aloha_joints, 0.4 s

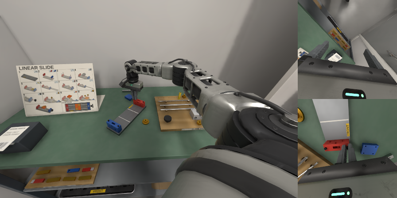R joints 88 43 -94 57 -89 84 -101, 566 -360 63, 0 0 -100, 90 43 0, 7. L joints -35 134 52 96 125 -93 38, 420 262 301, 0 0 -100, 0 100 0, 110. Torso joints 436. Base. Head -43 36. Camera 104 -60 445, 59 -55 -59, -68 -73 0
[-0.609, 2.335, 0.912, 1.671, 2.187, -1.631, 0.667, 1.00, 1.529, 0.746, -1.635, 0.990, -1.546, 1.473, -1.768, 0.06, 0.436, 0.000, 0.000, 0.000, -0.749, 0.628]

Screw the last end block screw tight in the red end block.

[-0.609, 2.335, 0.912, 1.671, 2.187, -1.631, 0.667, 1.00, 1.526, 0.747, -1.629, 0.992, -1.552, 1.476, -1.155, 0.00, 0.436, 0.000, 0.000, 0.000, -0.749, 0.628]
